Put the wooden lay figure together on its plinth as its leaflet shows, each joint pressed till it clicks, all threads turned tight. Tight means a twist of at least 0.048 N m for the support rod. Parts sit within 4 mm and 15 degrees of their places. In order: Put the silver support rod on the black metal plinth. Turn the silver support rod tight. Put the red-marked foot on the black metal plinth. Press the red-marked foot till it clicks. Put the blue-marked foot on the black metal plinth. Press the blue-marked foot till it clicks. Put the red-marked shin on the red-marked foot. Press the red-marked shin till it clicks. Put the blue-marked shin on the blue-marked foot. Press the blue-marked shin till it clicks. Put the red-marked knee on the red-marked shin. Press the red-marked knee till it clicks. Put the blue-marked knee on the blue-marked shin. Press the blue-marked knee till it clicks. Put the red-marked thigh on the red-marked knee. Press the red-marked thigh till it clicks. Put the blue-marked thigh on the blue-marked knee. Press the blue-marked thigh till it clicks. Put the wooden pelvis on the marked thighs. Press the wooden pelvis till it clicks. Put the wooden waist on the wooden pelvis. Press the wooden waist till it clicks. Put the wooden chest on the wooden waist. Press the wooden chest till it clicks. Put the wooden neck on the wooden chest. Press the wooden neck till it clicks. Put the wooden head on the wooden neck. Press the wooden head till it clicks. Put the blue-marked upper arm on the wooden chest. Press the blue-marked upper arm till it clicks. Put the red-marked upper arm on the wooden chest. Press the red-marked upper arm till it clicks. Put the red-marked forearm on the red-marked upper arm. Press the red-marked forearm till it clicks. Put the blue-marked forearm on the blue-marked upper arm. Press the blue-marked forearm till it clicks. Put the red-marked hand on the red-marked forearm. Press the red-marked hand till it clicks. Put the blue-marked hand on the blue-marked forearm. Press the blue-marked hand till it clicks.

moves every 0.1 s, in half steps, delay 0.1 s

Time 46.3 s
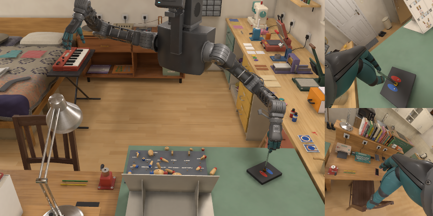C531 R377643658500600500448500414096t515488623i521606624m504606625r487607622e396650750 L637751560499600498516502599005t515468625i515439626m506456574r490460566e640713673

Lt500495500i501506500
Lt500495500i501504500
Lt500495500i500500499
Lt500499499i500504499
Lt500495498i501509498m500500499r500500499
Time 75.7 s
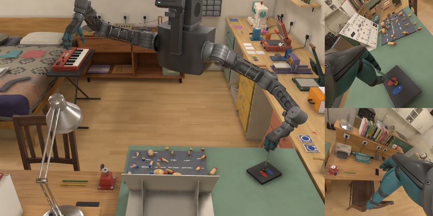C531 R377643658500600500448500414096t515488623i521606624m504606625r487607622e396650750 L638751560499600499586502550008t515469624i515437626m506456573r490460566e651698660

L497500501501390503500e457564579
L496502500499392502500m500501501e448570563
L496500498500414500500
L499498497500454500500
L499500497500486500500
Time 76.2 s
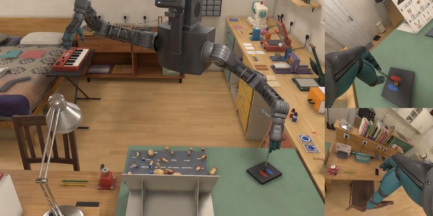C531 R377643658500600500448500414096t515488623i521606624m504606625r487607622e396650750 L638751560499600499518502598007t515469624i515437625m506457574r490460566e643709674

L498502499500498500500
hold
hold
L500500500t500497500i501505500
Lt500496500
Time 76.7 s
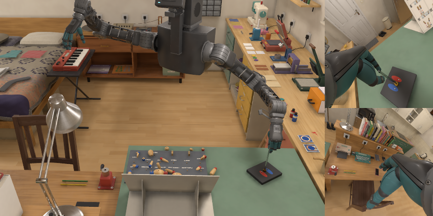C531 R377643658500600500448500414096t515488623i521606624m504606625r487607622e396650750 L638751560498600498516502599006t515469624i516438626m506457574r490460566e643710674

Li501505500
Lt499496500i500505500
Lt500497500i500505500
Lt500497500i500500499
Lt500496500
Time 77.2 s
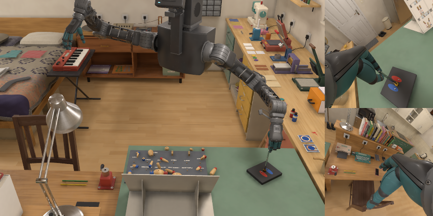C531 R377643658500600500448500414096t515488623i521606624m504606625r487607622e396650750 L638751560499600498516502599000t515463624i516443626m506457574r490460566e643710673

Li500499499
Lt500496500
Lt500499499i500503499
L500500500500504500500t500498499i500505499m500500497r500500498
L500500500500538500500t501497499i501506499r500500497
L500500500499578497500i501505499m500500497
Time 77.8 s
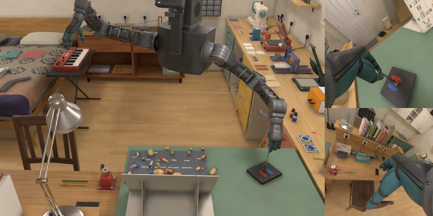C531 R377643658500600500448500414096t515488623i521606624m504606625r487607622e396650750 L638751560499600499519502598000t515461624i516442625m506457573r490460565e644708673

L500500500499604497500m500500497r500500497e529468443
L497500501498612499500t500498499r500499498
L497500501500616500500t499498499i501506498m500500497
L499500502498618499500t500497499r500499499
L500500500498618499500t500496499i501507498r500500499
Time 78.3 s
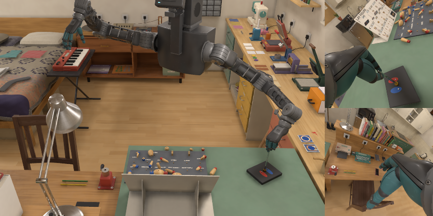C531 R377643658500600500448500414096t515488623i521606624m504606625r487607622e396650750 L637751560499600499590502545000t515461624i516442626m506457569r490459561e650700653

L500498500498618499500t501495499m500499498r500500498
L500498500499618497500i501507498
L502498501499618497500m500499498r500499498e492434400
L501498498499618497500t500494498e488426409
L501498498497618496500e487416418
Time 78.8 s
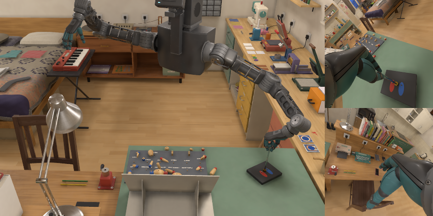C531 R377643658500600501448500414096t515488623i521606624m504606625r487607622e396650750 L638751560498600499584501446000t516461624i516443625m507455566r490458559e648685628

L501498498496616498500
L500498500499614497500
L498500499501584498500
L498500499500542500500
hold
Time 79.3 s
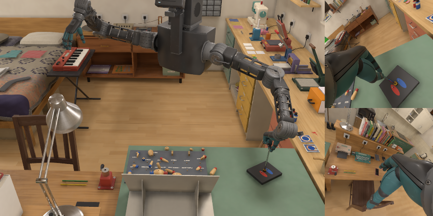C531 R377643658500600500448500414096t515488623i521606624m504606625r487607622e396649750 L638751560499600499512499401000t516460624i516445625m507455566r490458558e646675618

Lt498496499i500502499
Lm500501501r500501501
L497500501500496500500t499498499i500501499
L497500501500486500500t500499500i500501500m500499500r500499500
L497502501500466500500t500501500i500499500m500499499r500499499
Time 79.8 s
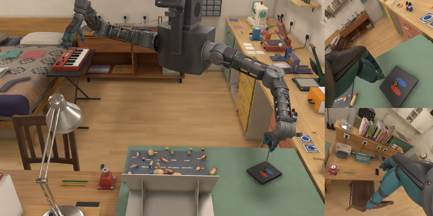C531 R377643658500600500448500414096t515488623i521606624m504606625r487607622e396649750 L638751560499600499514499401000t516461624i516445625m507456567r490458559e646675618

L498502499499432502500t500503500i500497500
L498502499501404503500t500507500i499494500m500501501r500501501
L500502500501390503500t499508499i499493500m500502504r500502504
L499502502503388504500t499506500i499493501m500501505r500501505e522550569
L501502503503388504500i499497501m500500505r500501505
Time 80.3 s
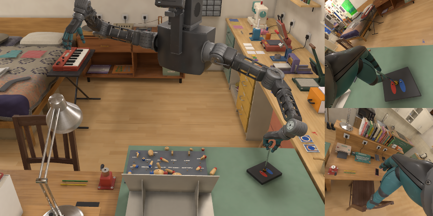C531 R377643658500600500448500414096t515488623i521606624m504606625r487607622e396649750 L637751560499600498580500440006t516469624i516437625m507457569r490459561e649683628

L502500501502386501500m500500504r500501504
L502500501502386501500e512554604
L502500501501386503500i500501500r500500502
L500500500501388503500m499500501
L500502500501388503500e496534605
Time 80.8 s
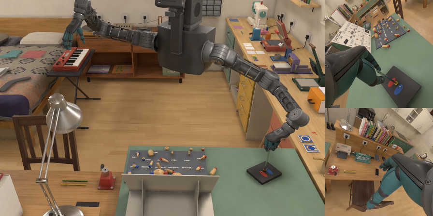C531 R377643658500600500448500414096t515488623i521606624m504606625r487607622e396649750 L638751560499600499594501534008t515470624i515437626m507457573r490460566e652696653

L498500499501388503500e488532598
L500500500501388503500e469554588
L497500501501392503500e451570569
L496500498499400502500
L497498496500436500500
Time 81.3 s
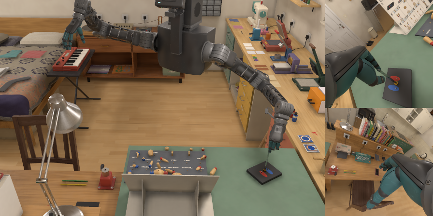C531 R377642658500600500448500414096t515488623i521606624m504606625r487607622e396650750 L638751560498600499527502596008t515470624i515437626m506457574r490460566e644708673

L498500499500474500500
hold
L497502501
hold
hold
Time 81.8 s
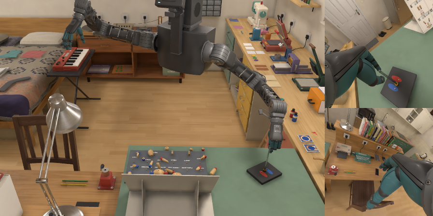C531 R377643658500600500448500414096t515488623i521606624m504606625r487607622e396650750 L638751560498600498516502599008t515470624i515437626m506457574r490460566e643709674

Lt500495500i501507500
hold
Li501507500
Lt500496500i501507499
Lt500496500i500502499
Lt500496500
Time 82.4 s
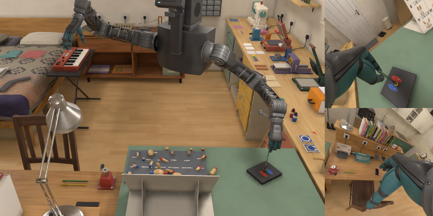C531 R377643658500600500448500414096t515488623i521606624m504606625r487607622e396650750 L638751560498600498516502599000t515464624i516443626m506457574r490460566e643709674

L499502502500506500500t500495500
L499502502501542498500t500499499i501504499
L500500500499580497500t500497498i501507498m500500498r500500498e524474463
L503500499498606499500t500498499i501508498m501500497r500500497
L499500502498614499500t500497499i501507498
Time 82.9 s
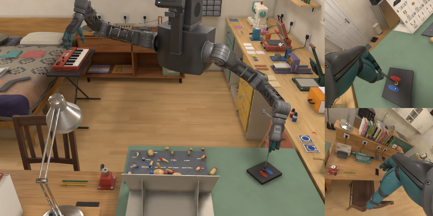C531 R377643658500600500448500414096t515488623i521606624m504606625r487607622e396650750 L638751560499600499550502587000t515461624i516443626m506456573r490459565e647705667

L499500502498618499500i501507498m500500497r500500497
L498500504499618497500t500497499i501508497m500500497r500500497
L498500504501618498500t501496499i502509497m500500497
L500500504501618498500m500500497r500499498
L501500503501618498500m500500497r500499498
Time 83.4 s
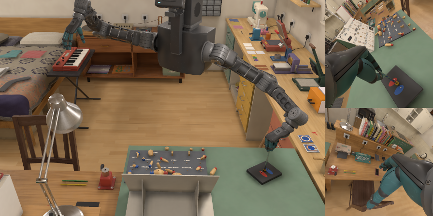C531 R377643658500600500448500414096t515488623i521606624m504606625r487607622e396650750 L637751560498600498600502503000t514461624i516443626m506456569r490459561e650695642

L501500503499618497500e491434399
L502498501497618496500r500499498e490422408
L503498499497618496500t502494498e487416418
L503500499499618497500
L503498499499614497500
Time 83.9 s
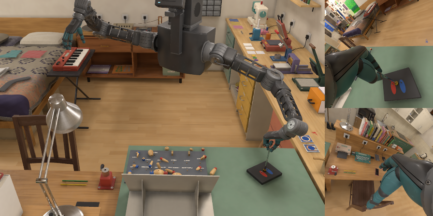C531 R377643658500600501448500414096t515488623i521606624m504606625r487607622e396650750 L638751560498600498554499416000t515461624i517444626m506456566r490458558e647677620

L502498501499580497500
hold
L497500501500508500500t501496499i500503499
Lt500497499i499501500r500500501
Lt500497499m500500501r500501501
